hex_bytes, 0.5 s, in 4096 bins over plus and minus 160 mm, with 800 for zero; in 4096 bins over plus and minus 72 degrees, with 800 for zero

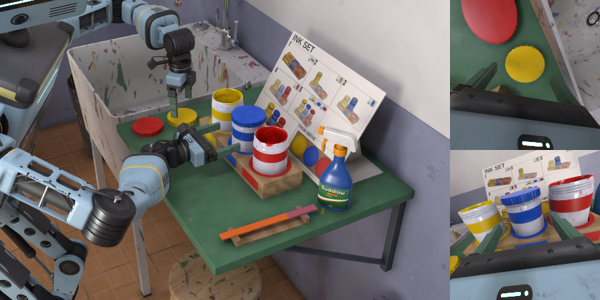R -1 907 1334, 87 0 49, 49 2 -87, 101. L -137 946 1574, -1 100 0, 30 0 95, 110. Base. Camera 1854, 0 58 81, 100 0 0

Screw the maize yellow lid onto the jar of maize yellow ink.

80080080080080080015B7FB8129F17F28047FF00D800800800
